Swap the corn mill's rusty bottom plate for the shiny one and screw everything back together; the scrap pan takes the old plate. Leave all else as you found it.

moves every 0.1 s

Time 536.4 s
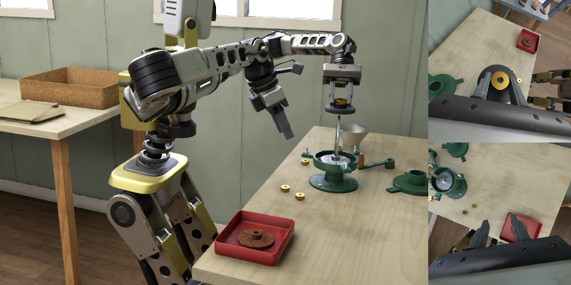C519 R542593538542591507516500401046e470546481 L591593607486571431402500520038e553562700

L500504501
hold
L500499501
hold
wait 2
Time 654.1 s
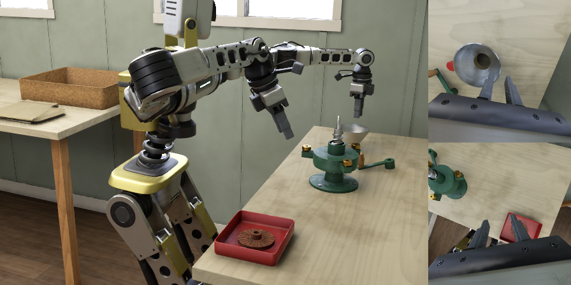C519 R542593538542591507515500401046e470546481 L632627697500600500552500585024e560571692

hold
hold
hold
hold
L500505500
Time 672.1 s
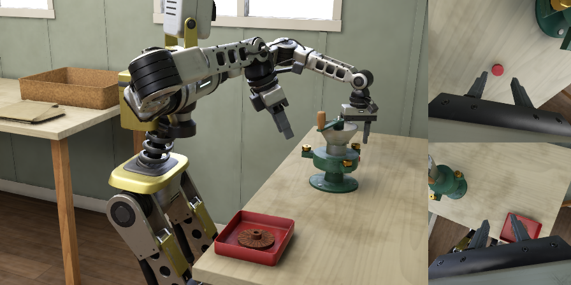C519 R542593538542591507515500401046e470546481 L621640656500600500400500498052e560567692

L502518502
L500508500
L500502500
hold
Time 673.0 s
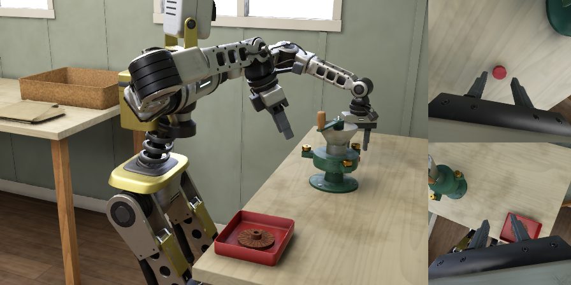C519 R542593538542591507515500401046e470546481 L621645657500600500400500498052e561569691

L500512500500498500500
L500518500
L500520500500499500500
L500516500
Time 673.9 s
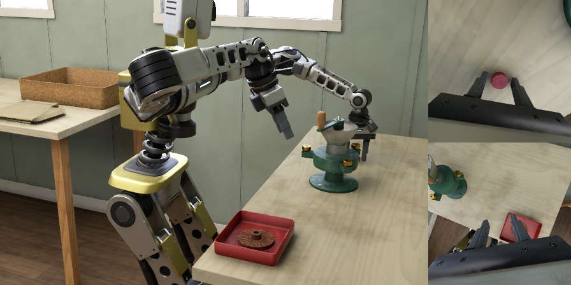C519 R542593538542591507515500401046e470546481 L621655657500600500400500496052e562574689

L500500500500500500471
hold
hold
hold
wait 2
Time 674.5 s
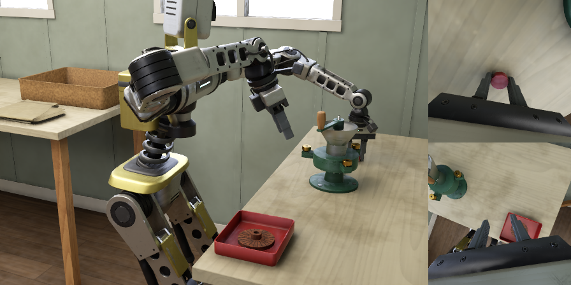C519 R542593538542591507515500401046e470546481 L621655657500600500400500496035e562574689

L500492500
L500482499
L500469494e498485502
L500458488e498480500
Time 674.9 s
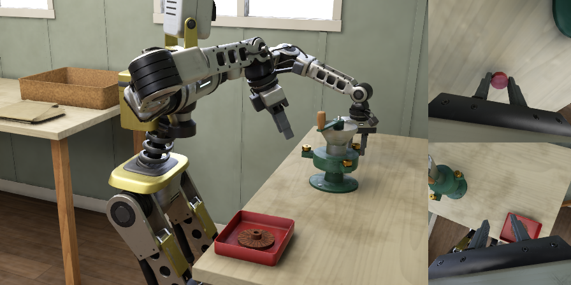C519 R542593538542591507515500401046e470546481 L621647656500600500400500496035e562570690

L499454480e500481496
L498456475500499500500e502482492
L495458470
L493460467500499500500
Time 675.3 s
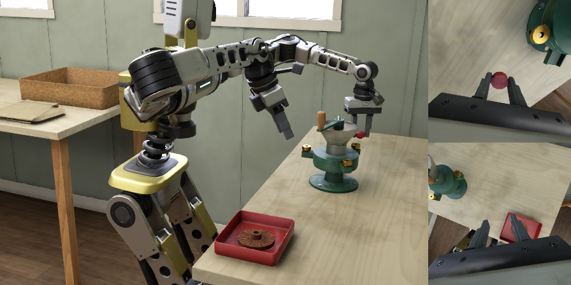C519 R542593538542591507515500401046e470546481 L620630647500600500400500495035e562562687

L489462465
L486464465500499501500
L483466465
L480467465500499500500e500480486
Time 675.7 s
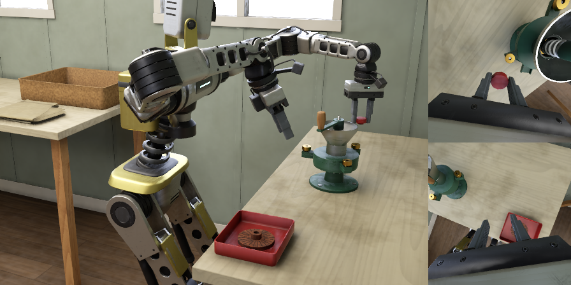C519 R542593538542591507515500401046e470546481 L614611630500600500400500494035e563555681

L475469466500499500500
L471471468500499500500
L469475471
L468479474
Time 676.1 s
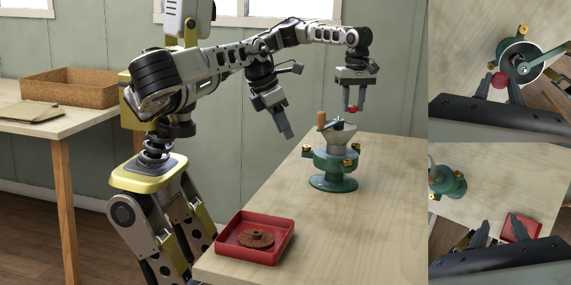C519 R542593538542591507515500401046e470546481 L602598615500600500400500492035e563547676

L471489480
L477499487500499501500
L488506494e499497499
L496508498
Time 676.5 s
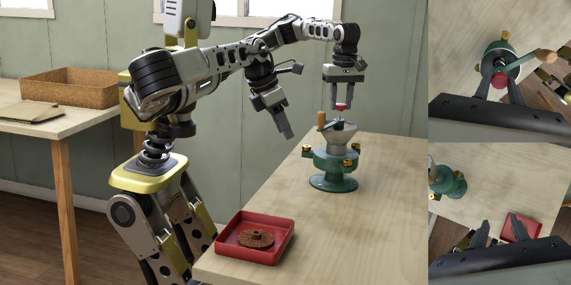C519 R542593538542591507515500401046e470546481 L592597609500600500400500491035e562544675

L499506499
hold
hold
hold
L500502501
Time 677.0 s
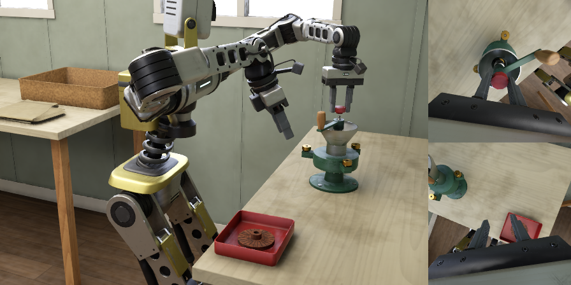C519 R542593538542591507515500401046e470546481 L592598609500600500400500491035e562545675

L501504501
L501506500
L500507500
L500506500
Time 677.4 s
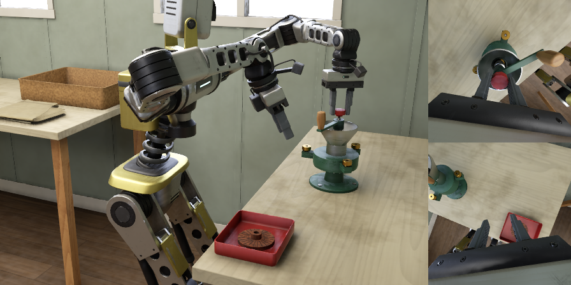C519 R542593538542591507515500401046e470546481 L592601609500600500400500491035e563546675

L500505500
L500503500
hold
hold
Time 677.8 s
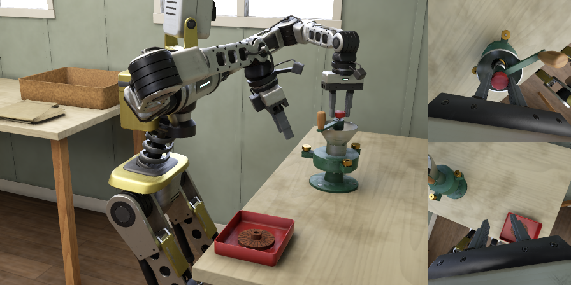C519 R542593538542591507515500401046e470546481 L592602609500600500400500491035e563546675

L500501500500523500500
L500501500500547500500
L500501500500554500500e502505500
L500501500500555500500
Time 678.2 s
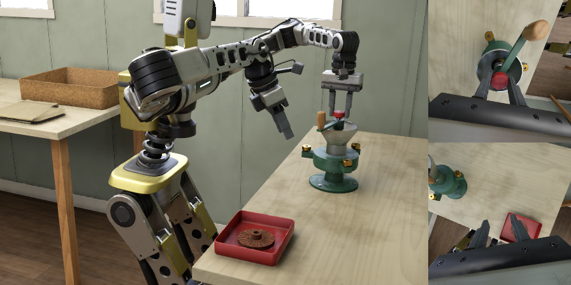C519 R542593538542591507515500401046e470546481 L592602609500600500416500554035e563548675

L500501500500555500500
L500501500500555500500e502506501
L500501500500555500500
L500501499500555500500
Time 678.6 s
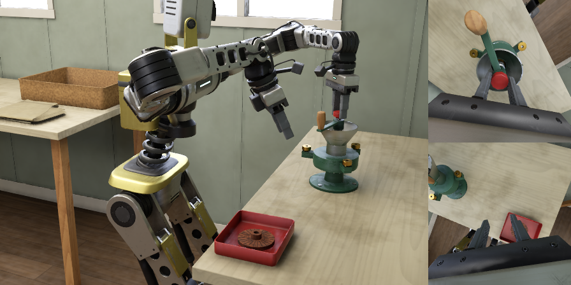C519 R542593538542591507515500401046e470546481 L592602609500600500484500599035e564551676

L500501499500555500500e501505501
L500501499500555500500
L500501499500555500500
L500501499500555500500e501504501
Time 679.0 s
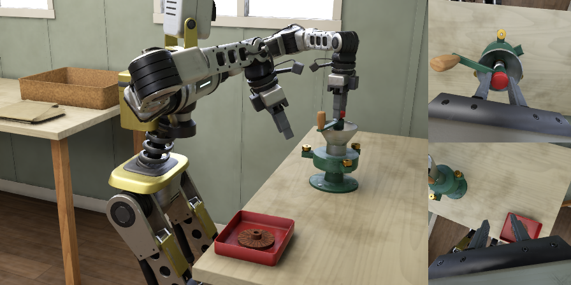C519 R542593538542591507515500401046e470546481 L592602609500600500563500578035e565554676

L500501499500555500500
L499501499500555500500
L499501499500555500500e501504500
L499501499500555501500
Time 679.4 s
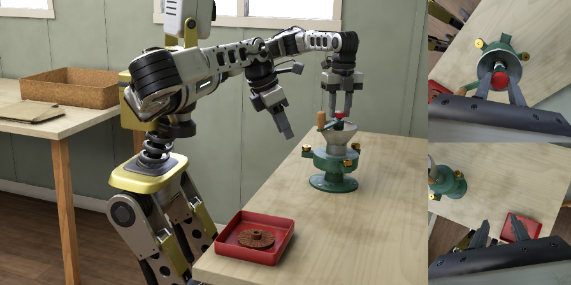C519 R542593538542591507515500401046e470546481 L592602609500600500600500505035e566556676

L499501499500555500500
L499501499500555500500e501504500
L499501500500555500500
L499501500500555500500
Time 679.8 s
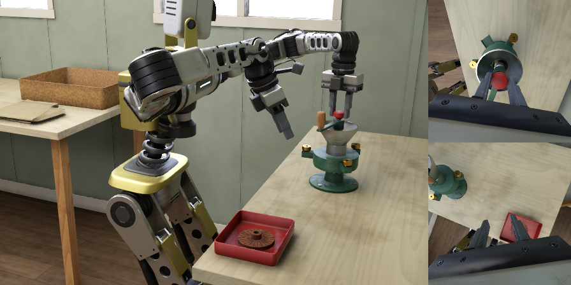C519 R542593538542591507515500401046e470546481 L592602609500600500571500429035e566558676

L499501500500555500500e501503499
L499501500500555500500
L499501500500555500500
L499501500500555500500e501503499
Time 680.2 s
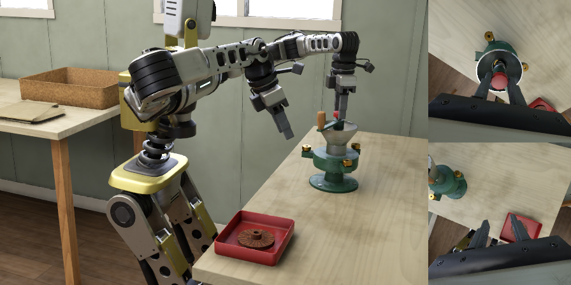C519 R542593538542591507515500401046e470546481 L592602609500600500495500400035e567560676

L499501500500555500500
L500501500500551500500
L500501500500531500500
L500501500500511500500
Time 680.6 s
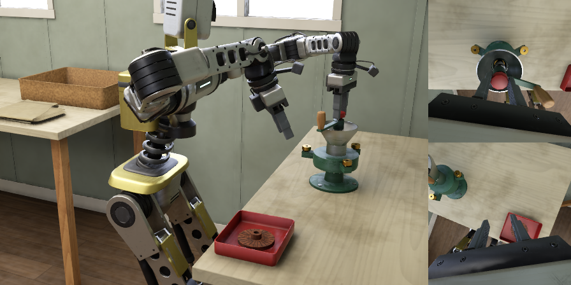C519 R542593538542591507515500401046e470546481 L592602609500600500440500420035e567561675

hold
hold
L500501501500500500510
hold
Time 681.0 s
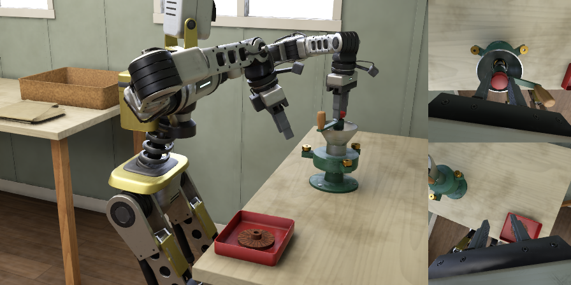C519 R542593538542591507515500401046e470546481 L592602609500600500439500421035e567561675

hold
hold
L500499499500496500500
L500499499500476500500e499495500
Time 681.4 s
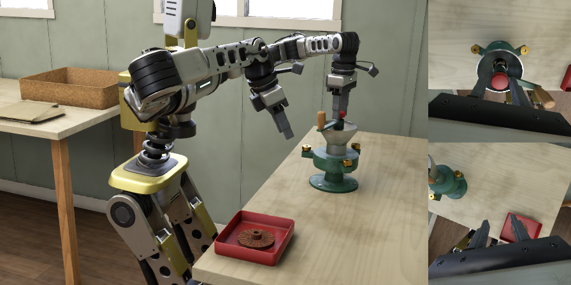C519 R542593538542591507515500401046e470546481 L592602609500600500445500416045e567561676

L500500500500456500500
L499500500500447500500
L500500500500445500500e499496501
L500500500500445500500
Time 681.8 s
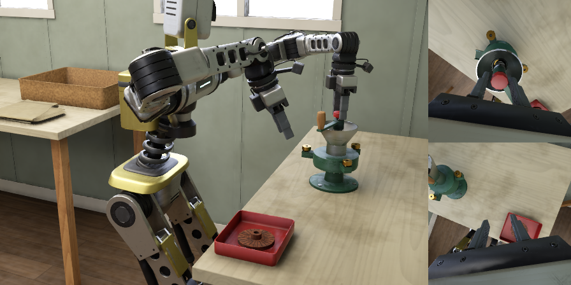C519 R542593538542591507515500401046e470546481 L592602609500600500512500401045e567559676

L500500500500445500500
L500500500500446500500e499495500
L500500500500446500500
L500500500500445500500
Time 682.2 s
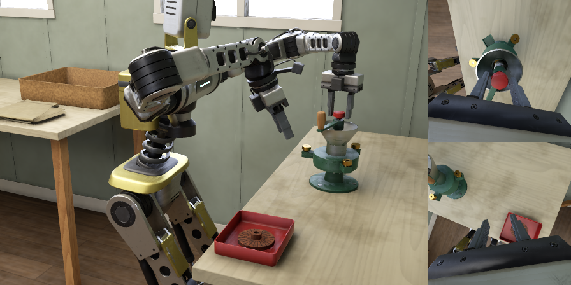C519 R542593538542591507515500401046e470546481 L592602609500600500587500451045e566558676

L500500500500445500500e498493500
L500500500500445500500
L500499500500445500500
L500500500500446500500
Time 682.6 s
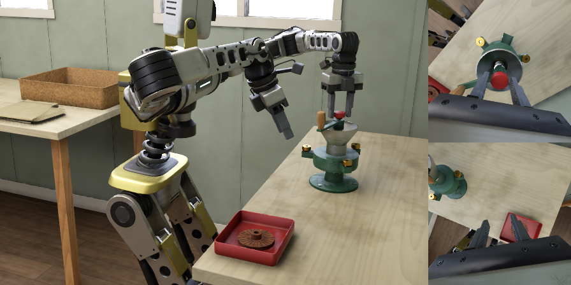C519 R542593538542591507515500401046e470546481 L592602609500600500595500532045e566556676

L500500500500446500500e498494500
L499500500500445500500
L500500500500445500500
L500500500499445500500e498494501
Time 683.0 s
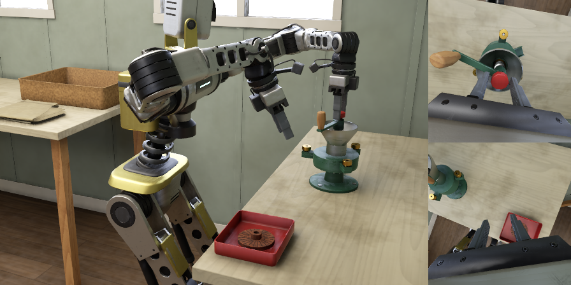C519 R542593538542591507515500401046e470546481 L592602609500600500540500592045e565554676

L500500500499445500500
L500500500500446500500
L500500500500446500500e498494500
L500500500500445500500
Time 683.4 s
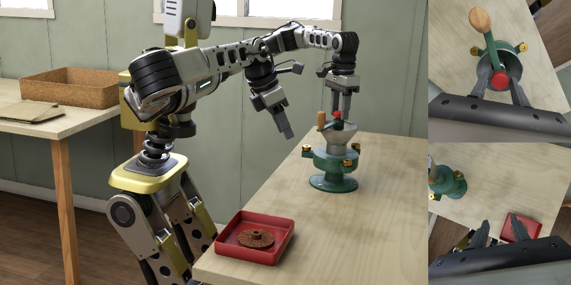C519 R542593538542591507515500401046e470546481 L592602609500600500458500591045e564551676

L500500500500445500500
L500500500500445500500e498493499
L500500500500449500500
L500500500500469500500
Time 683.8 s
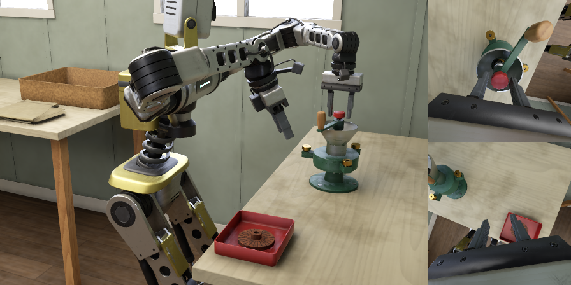C519 R542593538542591507515500401046e470546481 L592602609500600500407500536045e564548675

hold
L500500500499498500500
L500500500500500500477
hold
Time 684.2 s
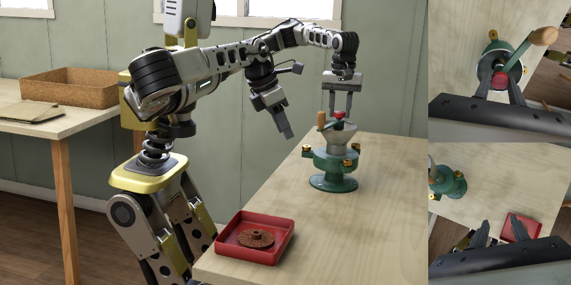C519 R542593538542591507515500401046e470546481 L592602609500600500406500533035e563548676

L500500499500500500500
hold
L500500499500504500500
L500500500500524500500
L500500500500544500500e501503500
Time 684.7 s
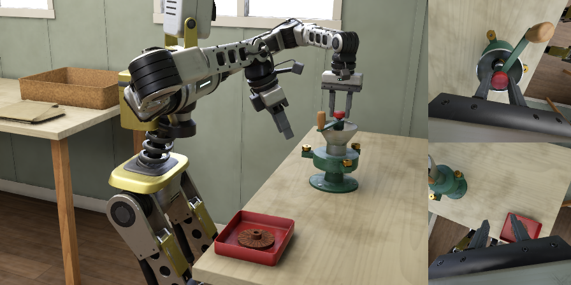C519 R542593538542591507515500401046e470546481 L592602609500600500412500547035e564549676

L500500499500553500500
L500500499500555500500
L499500500500555500500e502505500
L499500500500555500500
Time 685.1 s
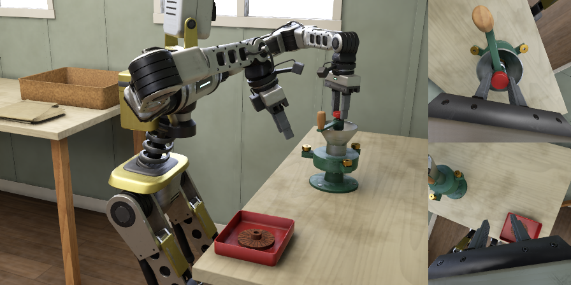C519 R542593538542591507515500401046e470546481 L592602609500600500474500597035e564551676

L499500500500555500500
L499500500500554500500e502505499
L499500500500554500500
L499500500500555500500
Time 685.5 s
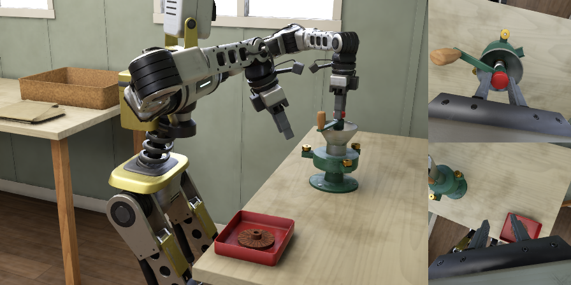C519 R542593538542591507515500401046e470546481 L592602609500600500554500584035e565554676

L499500500500555500500e501504500
L500500500500555500500
L500500500500555500500
L500500500500555500500e501503499
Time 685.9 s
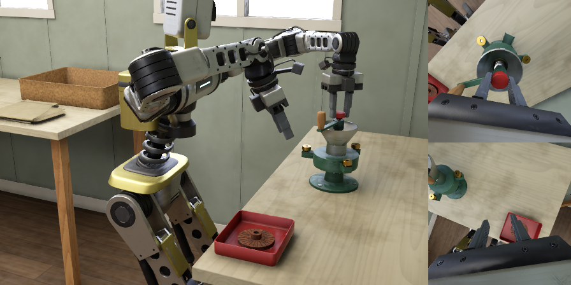C519 R542593538542591507515500401046e470546481 L592602609500600500599500516035e566556676

L500500500500555500500
L500500500500555500500
L500500500500555500500e501503500
L500500500500554499500
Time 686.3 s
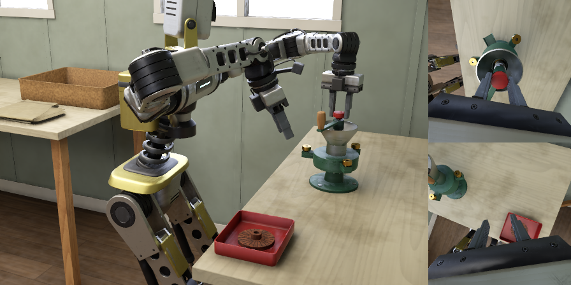C519 R542593538542591507515500401046e470546481 L592602609500600500577500437035e566558676

L500500500500554499500
L500500500500555500500e501503499
L500500500500555500500
L500500500500555500500
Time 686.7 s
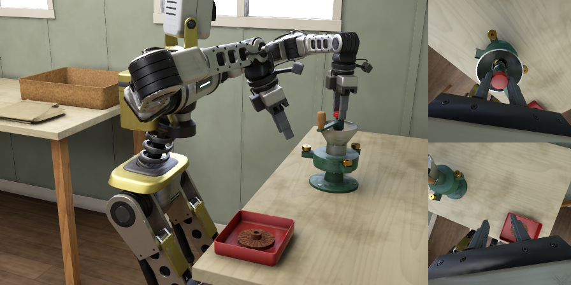C519 R542593538542591507515500401046e470546481 L592602609500600500505500400035e567560676

L500500500500555500500e501503499
L500500500500551500500
L500500500500532500500
hold
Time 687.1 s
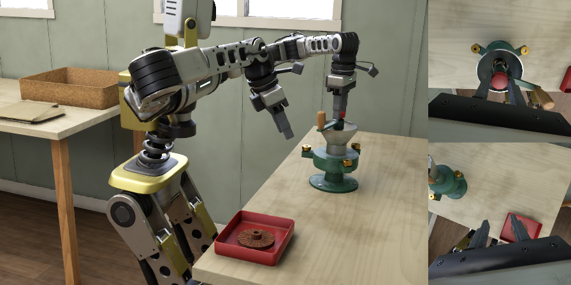C519 R542593538542591507515500401046e470546481 L592602609500600500441500420035e567561675

hold
hold
L500500499500500500510
hold
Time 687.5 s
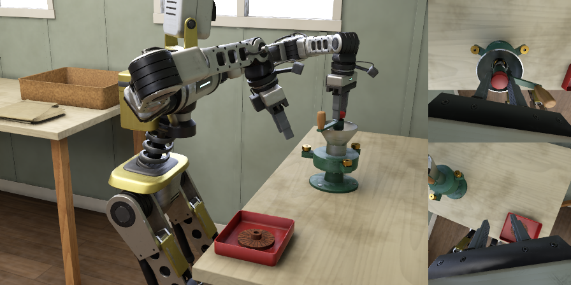C519 R542593538542591507515500401046e470546481 L592602609500600500440500420045e567561675

L500500500
hold
L500500500500488500500
L500500500500465500500e499496501
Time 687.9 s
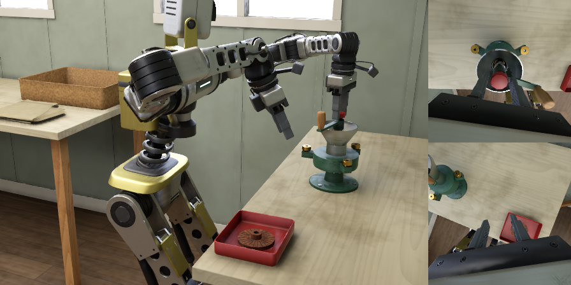C519 R542593538542591507515500401046e470546481 L592602609500600500446500416045e567561675

L500500500500450500500
L500500500500446500500
L500500500500445500500e498495502
L500500500500445500500
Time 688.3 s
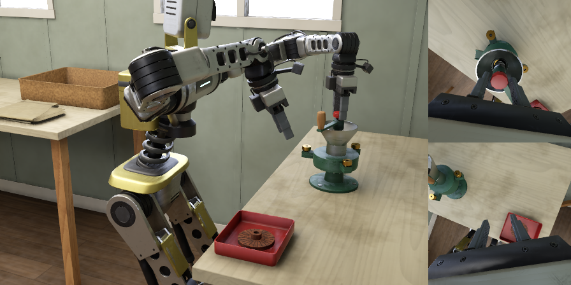C519 R542593538542591507515500401046e470546481 L592602609500600500522500402045e567559676

L500500500500446500500
L500500500500446500500e499497501
L500500500500445500500
L500500500500445500500e498494501
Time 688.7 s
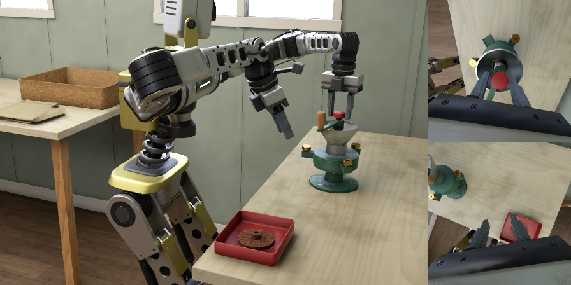C519 R542593538542591507515500401046e470546481 L592602609500600500587500451045e566558676

L500500500500445500500
L500500500500445500500
L500500500500445500500e499495500
L500500500500446500500
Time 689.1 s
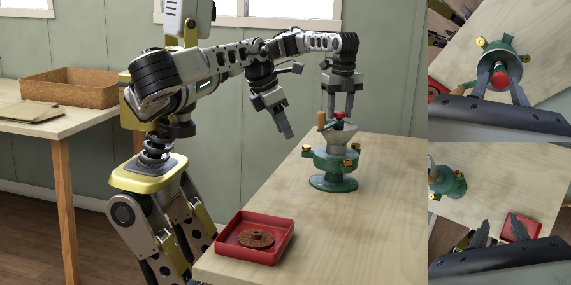C519 R542593538542591507515500401046e470546481 L592602609500600500595500532045e566556676

L500500500500446500500
L500500500500445500500e498494500
L500500500500445500500
L500500500500445500500
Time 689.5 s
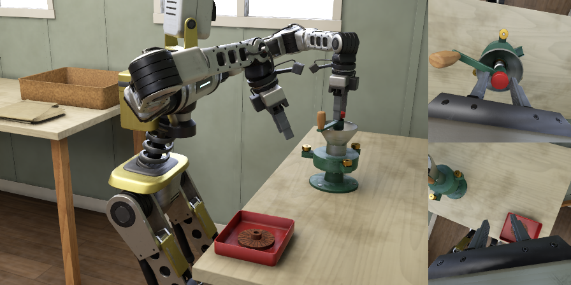C519 R542593538542591507515500401046e470546481 L592602609500600500539500592045e565553676

L500500500499445500500e498494500
L500500500499446500500
L499499500500446500500
L500500500500445500500e498493499
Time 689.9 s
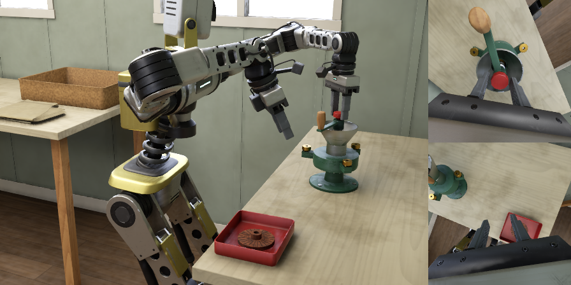C519 R542593538542591507515500401046e470546481 L592602609500600500458500591045e564551676

L500500500500445500500
L500500500500445500500
L500500500500458500500
L500500500500480500500
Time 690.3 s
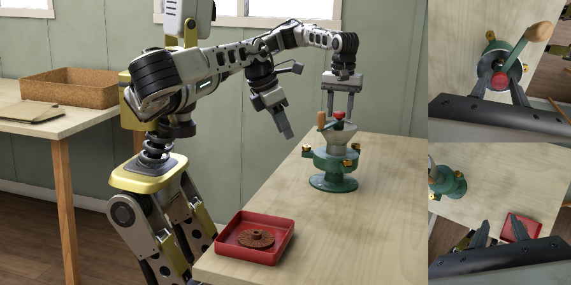C519 R542593538542591507515500401046e470546481 L592602609500600500407500537045e564549676

hold
hold
L500500500500501500478
hold
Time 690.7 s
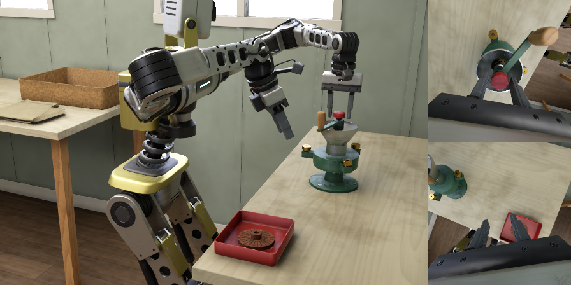C519 R542593538542591507515500401046e470546481 L592602609500600500406500533043e564549676

hold
hold
L500500500500512500500e499498500
L500500500500535500500
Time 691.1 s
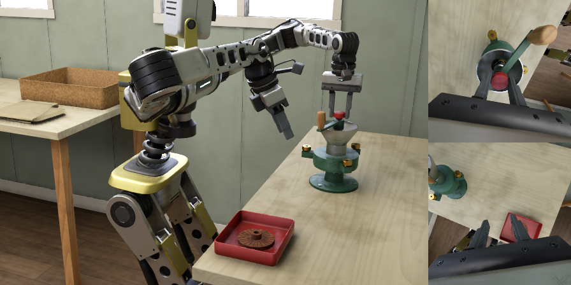C519 R542593538542591507515500401046e470546481 L592602609500600500408500540035e564549675

L500500500500550500500
L500500500500554500500e502505501
L500500500500555500500
L500500500500555500500
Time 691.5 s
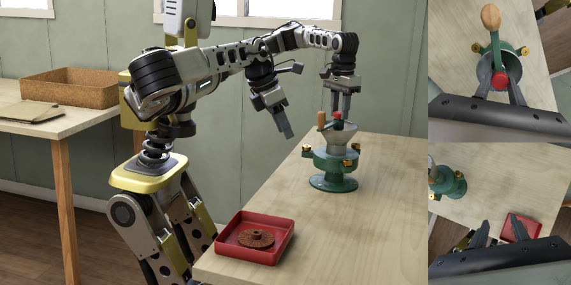C519 R542593538542591507515500401046e470546481 L592602609500600500464500593035e564551676

L500500500500554500500e501505501
L500500500500554500500
L500500500500555500500
L500500500500555500500e501504500
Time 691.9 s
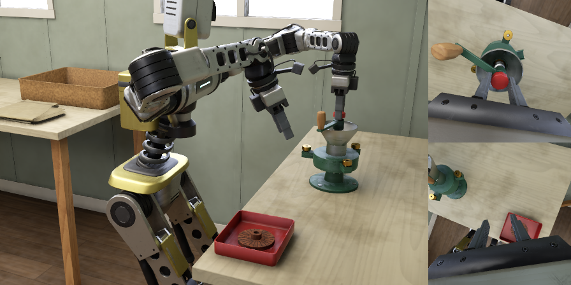C519 R542593538542591507515500401046e470546481 L592603609500600500545500589035e565554676

L500500500500555500500
L500500499500555500500
L500500499500555500500e501503500
L500500499500555500500
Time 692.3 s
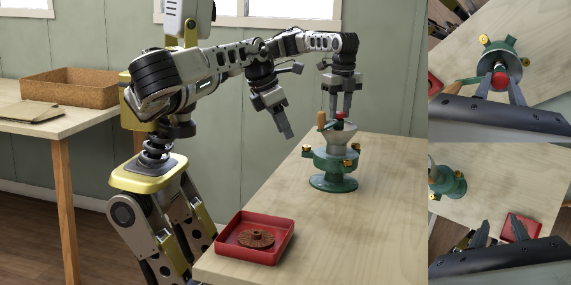C519 R542593538542591507515500401046e470546481 L592603609500600500597500526035e566556676

L500500499500555500500
L500500499500555500500
L500500499500555500500e501502499
L500500499500555500500
